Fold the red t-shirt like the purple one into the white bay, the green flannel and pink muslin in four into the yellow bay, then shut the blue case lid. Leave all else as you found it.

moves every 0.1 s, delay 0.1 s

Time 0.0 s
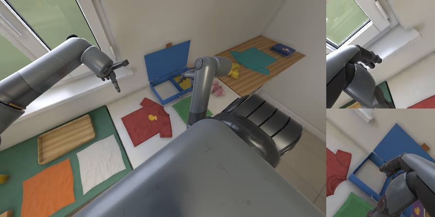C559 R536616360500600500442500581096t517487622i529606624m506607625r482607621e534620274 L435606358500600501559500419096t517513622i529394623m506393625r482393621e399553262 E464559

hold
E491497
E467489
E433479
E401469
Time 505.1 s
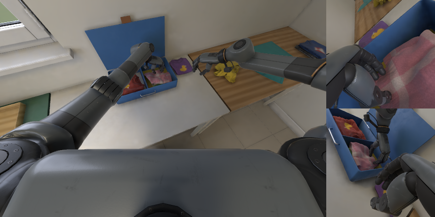C563 R551616373485598510417482552026t517526623i525568625m506568625r486568621e617545285 L492646406500600508411504455033t517479623i526429625m506429625r485429621e450579310 E500563

hold
Lt501498500
hold
L500503500
L500504500
L500505500
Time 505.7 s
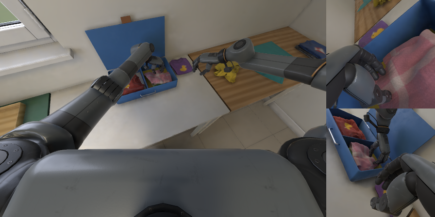C563 R551615373485598510417482552026t517526623i525568625m506568625r486568621e617545285 L492646406500600508411503455032t517478624i526429625m506429625r485429621e450579310 E500563

hold
L500505500t500498499
hold
hold
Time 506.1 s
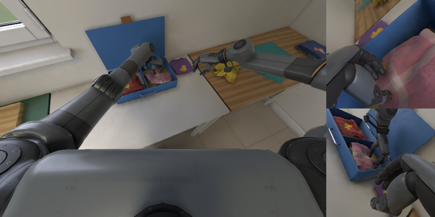C563 R551615373485598510417482552026t517526623i525568625m506568625r486568621e617545285 L492647406500600508411503455032t517478624i526429625m506429625r485429621e451578311 E500563

hold
Lt500496500i500503500m500503500r500503500
Li500505500m500505500r500505500
Lm500505500
L499504499t501495500i499506500m500505500r500505500
L499504499i499506500m500505500r500505500
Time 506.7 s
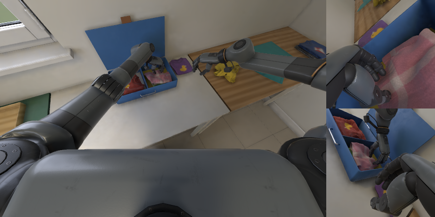C563 R551615373485598510417482552026t517526623i525568625m506568625r486568621e617545285 L492647406500600508411504455028t516477624i526431625m506433625r486433621e452578311 E500563

Lt501495500i499507500m500505500r500505500
Lt501494500i500503499m500505500r500505500
Lt501494500m500505500r500505500
Lt501493500m500505500r500505500
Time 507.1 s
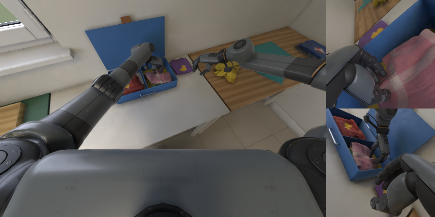C563 R551615373485598510417482552026t517526623i525568625m506568625r486568621e617545285 L492647406500600508411504455022t516475624i525433626m506439625r486438621e451578311 E500563

Lt501492500m500506500r500505500
Lt501492500m500506500r500505500
Lt501497499i500502500m500506500r500505500
Lm500506500r500505500
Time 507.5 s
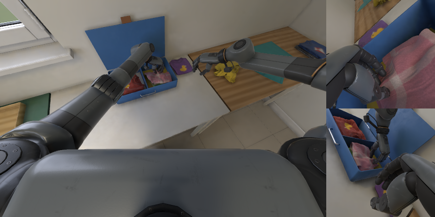C563 R551615373485598510417482552026t517526623i525568625m506568625r486568621e617545285 L492647406500600508411504455015t516471625i525432625m506445625r487444621e451578311 E500563

Lt501499499m500506500r500506500
Lt502487497i499506498m500502498r500499500
Lt503475492i499512496m500503496
Lt505466487i499518494m500505495
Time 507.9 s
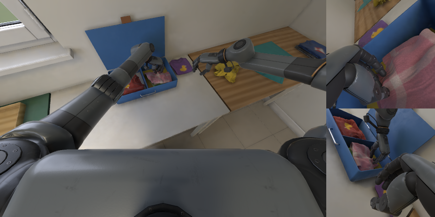C563 R551615373485598510417482552026t517526623i525568625m506568625r486568621e617545285 L492647406500600508411504455011t516470624i525433625m506451625r487450621e451578311 E500563

Lt505470487i499516495m500507496
Lt503477489
Lt503478489m500511495
Lr500501500
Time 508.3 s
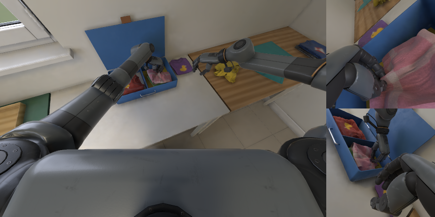C563 R551615373485598510417482552026t517526623i525568625m506568625r486568621e617545285 L492647406500600508411504455000t518457621i525442622m506446625r487447621e451578310 E500563

Lt503478489i499510497
Lt503477489m500512494
Li499511496r500501500
hold
Lm500513494r500501500
hold
hold
Lt503476488r500501500
hold
Li499512496
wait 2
L499501498
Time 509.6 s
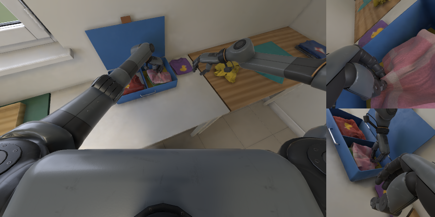C563 R551615373485598510417482552026t517526623i525568625m506568625r486568621e617545285 L492647406500600508411504455000t518457622i525442623m506447626r487449621e451578311 E500563

L499498498
L500494498i499512495
L500490497m500513494
L500487497
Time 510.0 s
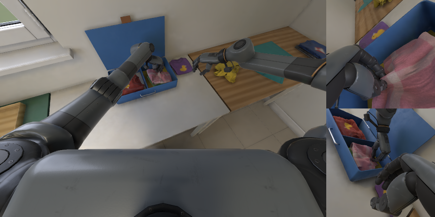C563 R551616373485598509417482552026t517526623i525568625m506568625r486568621e617545285 L492645405500600508411504455000t518457622i524442623m506447626r487449621e449580309 E500563

L500486497
L500487497
L500487498
L501487498
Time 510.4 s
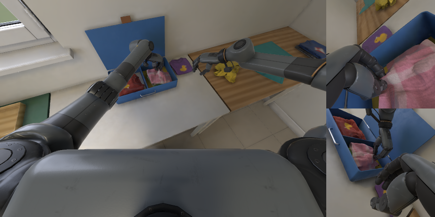C563 R551615373485598510417482552026t517526623i525568625m506568625r486568621e617545285 L492639404500600508411503455000t518457622i524442623m506447626r487449621e445583308 E500563

L501487498
L500490498
L500493499
L500496499
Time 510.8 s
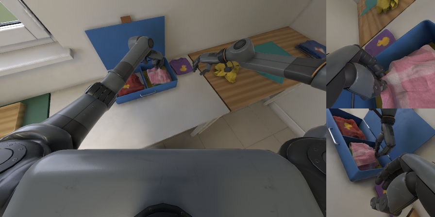C563 R551616373485598510417482552026t517526623i525568625m506568625r486568621e617545285 L492634404500600508411504455000t518457622i524442623m506447626r487449621e443584307 E500563

hold
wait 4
L501500500
hold
hold
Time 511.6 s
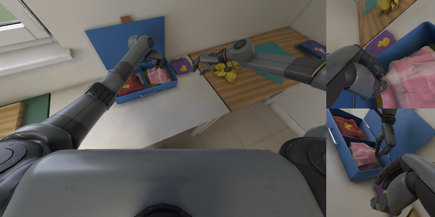C563 R551616373485598510417482552026t517526623i525568625m506568625r486568621e617545285 L492634403500600508411503455000t518457622i524442623m506447626r487449621e442584307 E500563

hold
R500498500 L500499499
R500494500e500494500 L500494499e498495500
R500487500e500487500 L500487500e498487500
R500481499e500482500 L500481500e499482500
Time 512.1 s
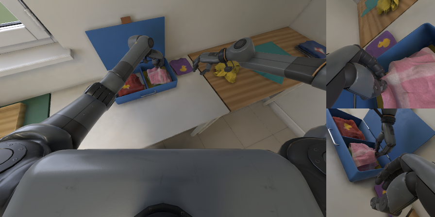C563 R551615373485598510417482552026t517526623i525568625m506568625r486568621e617545285 L492633403500600508411503455000t518457622i524442623m506447626r487449621e442585307 E500563

R500476499e500479500 L499476500e499480500
R500476500e500478500 L499476500e499480500
R500479500e500480500 L500479500e499481500
R500483500e500483500 L500483500e500482500
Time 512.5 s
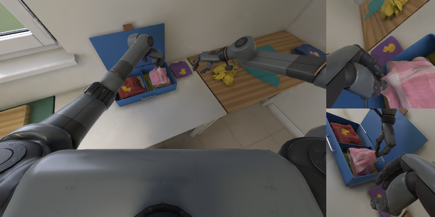C563 R551613373485598510417482552026t517526623i525568625m506568625r486568621e617544285 L492631403500600508411504455000t518457622i524442623m506447626r487449621e442585307 E500563

R500482500e500482500 L500482500e500482500
R500482500e500482500 L500482500e500482499
R500481499e500482500 L499481500e500482500
R500482499e500482500 L499482500e500482500
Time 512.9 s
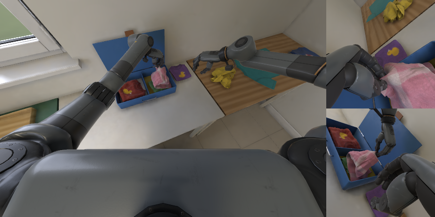C563 R551613373485598510417482552026t517526623i525568625m506568625r486568621e617544285 L492632403500600508411503455000t518457622i524442623m506447626r487449621e442585307 E500563

R500483500e500482501 L500483500e500482500
R500483500e500483501 L500483500e500482499
R500482500e500482500 L500482500e500482499
R500482500e500482501 L500481499e500482499
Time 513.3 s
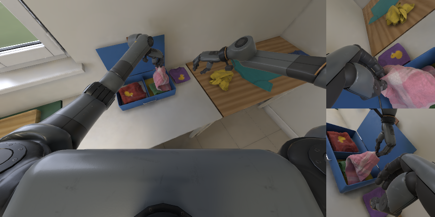C563 R551613373485598510417482552026t517526623i525568625m506568625r486568621e617544284 L492632403500600508411503455000t518457622i524442623m506447626r487449621e442585307 E500563

R500481500e500481500 L500480499e500481500
R500481499e500481500 L500481500e500480500
R500484499e500483501 L500485500e501481500
R500491500e499488501 L500491500e501485499
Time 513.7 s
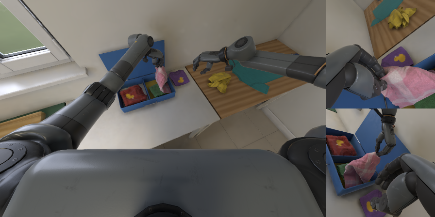C563 R552614373485598510417482552026t517526623i525568625m506568625r486568621e617544285 L492632403500600508411503455000t518457622i524442623m506447626r487449621e442585307 E500563

Re499494501
hold
hold
hold
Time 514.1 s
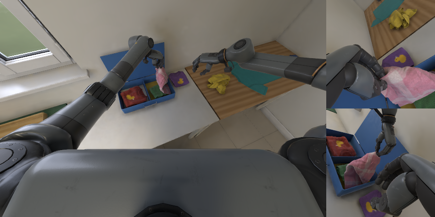C563 R552616373485598509417482552026t517526623i525568625m506568625r486568621e617544285 L492634403500600508411503455000t518457622i524442623m506447626r487449621e442584307 E500563

hold
hold
R500500499499501501500 L500492496501498500500
R500501498498502502500 L501485493502496500500
R501503496497503504500 L501477488503495500500
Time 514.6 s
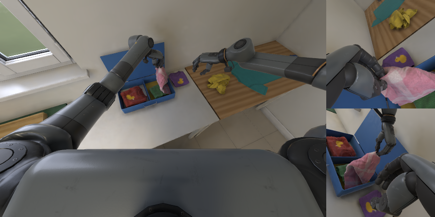C563 R552615373485598509417482553026t517526623i525568625m506568625r486568621e617544285 L492632403500600508411504454000t518457622i524442623m506447626r487449621e441585306 E500563

R502504494496505506500 L502471485504494500500
R502506493496505507500 L502469483504493501500
R502507493496505506500 L503469482504493501500
R503508493496505506500 L503470482504493500500
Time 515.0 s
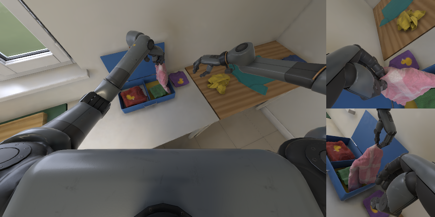C563 R552617371477597505422479559026t517526623i525568625m506568625r486568621e618546283 L493620397498599514416506446000t518457622i524442623m506447626r487449621e435591301 E500563

R502509492496505507500 L502470482504492500500
R502511491495506509500 L502468482504492498500
R502513490493508511500 L503467481505491497500
R502514489493509511500 L502467480506490497500
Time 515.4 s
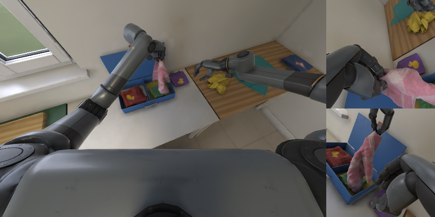C563 R553621367467594500430475567026t517526623i525568625m506568625r486568621e620550279 L494607389498598521423511437000t518457622i524442623m506447626r487449621e431595296 E500563

R502516489493509511500 L503468479506491496500
R503516488493508511500 L503473479506491496500
R502516488493508512500 L503480478506491497500
R501516488493509512500 L504487476504492497500
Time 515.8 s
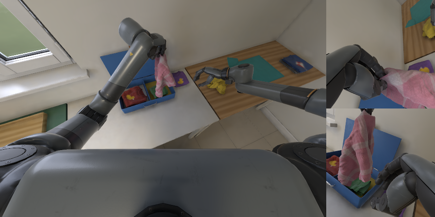C563 R553628362451587495444472578026t517526623i525568625m506568625r486568621e622556274 L495593380500595530434522428000t518457622i524442623m506448626r487449621e430600292 E500563

R501517487492509511500 L505493475502493497500
R501517486492509511500 L505495474501494498500
R501516486493509512500 L505496472500495498500
R500516486493508511500 L505497471500495498500
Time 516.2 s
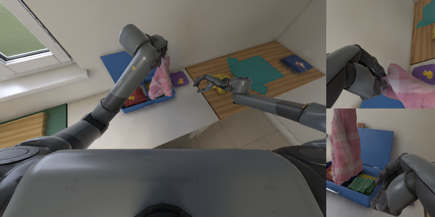C563 R553635357435576493460474588026t517526623i525568625m506568625r486568621e622564268 L497589369500594534444528422000t518457622i524442623m506448626r487449621e431604286 E500563

R499517486493508511500 L506498471500495498500
R499517486493509511500 L505499472499494498500
R499517485492509512500 L505500473499494498500
R499516486492509512500 L505503474498495499500
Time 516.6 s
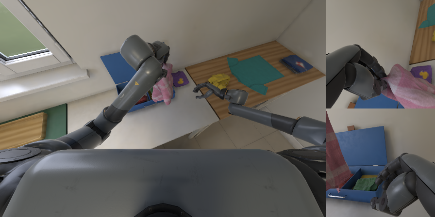C563 R553641351422563495476478595026t517526623i525568625m506568625r486568621e622571261 L499588357501594534452530418000t518456622i524442623m506448626r487449621e433608280 E500563

R499517486493509511500 L504506475497495499500
R498517486493509511500 L504511475497495499500
R497517486493508512500 L504515476497496499500
R497517486493508512500 L504517476497496499500
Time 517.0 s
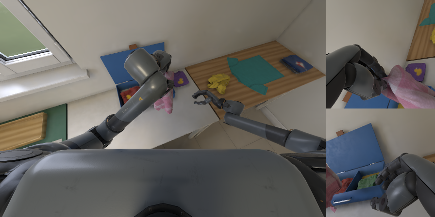C563 R552648345412547500493487599026t517526623i525568625m506568625r486568621e620579254 L501591345500595531459529413000t518456622i524442623m506448626r487449621e434612274 E500563

R497516487493508511500 L503519477496495499500
R497513490494507508500 L503517481497496499500
R498509492495505506500 L502513487498497500500
R498505496 L501507493
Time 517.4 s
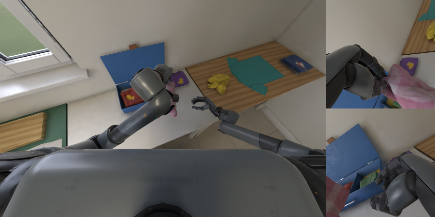C563 R551655340406533507506497600026t517526623i525568625m506568625r486568621e617586249 L503598336500596527465525410000t518456622i524442623m506448626r487449621e434615266 E500563

R499502499499501501500
R500500501 L500501501
hold
hold
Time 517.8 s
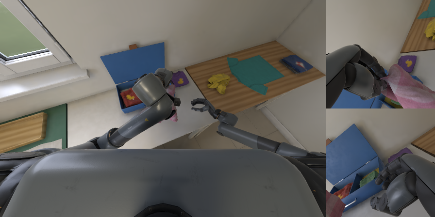C563 R550656339405530508509500600026t517526623i525568625m506568625r486568621e617587247 L503600334499597526467524409000t518456622i524442623m506448626r487449621e434615264 E500563

hold
hold
hold
hold
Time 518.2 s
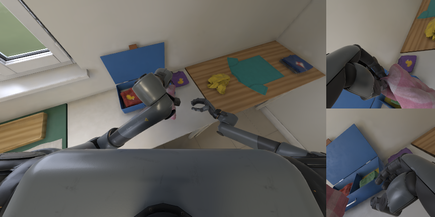C563 R550656339405530508509500600026t517526623i525568625m506568625r486568621e617587248 L503600334499597526467524409000t518456622i524442623m506448626r487449621e434615264 E500563

hold
hold
hold
hold
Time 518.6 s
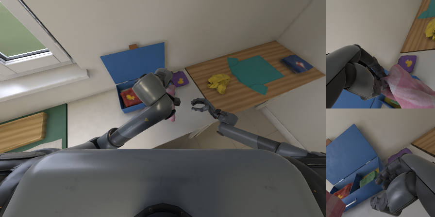C563 R550656339405530508509500600026t517526623i525568625m506568625r486568621e617587247 L503600334499597526467524409000t518456622i524442623m506448626r487449621e434615264 E500563

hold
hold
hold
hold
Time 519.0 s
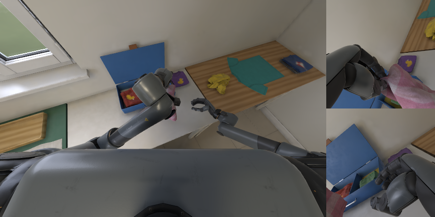C563 R550656339405530508508500600026t517526623i525568625m506568625r486568621e617587247 L503600334499597526467524409000t518456622i524442623m506448626r487449621e434615264 E500563

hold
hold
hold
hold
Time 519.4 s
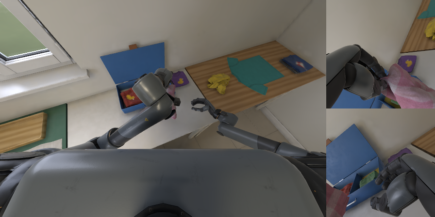C563 R550656339405530508508500600026t517526623i525568625m506568625r486568621e617587247 L503600334499597526467524409000t518456622i524442623m506448626r487449621e434615264 E500563

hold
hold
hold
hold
